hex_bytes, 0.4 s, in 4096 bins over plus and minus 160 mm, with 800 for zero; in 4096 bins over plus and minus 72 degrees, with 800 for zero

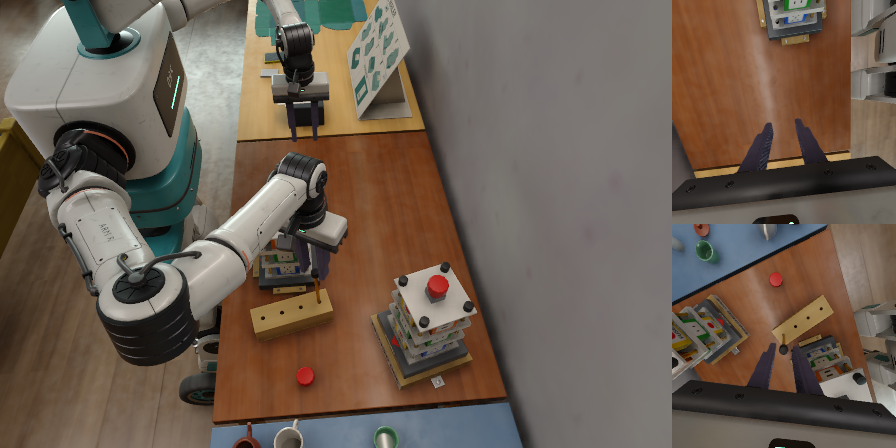R -50 741 460, 2 100 -2, -89 3 45, 30. L -88 752 867, 0 100 0, -100 0 -8, 41. Base. Camera 931, -1 79 61, 100 1 0

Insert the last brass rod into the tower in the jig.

7FE805869800800800E57800800800800800800AD9800800800
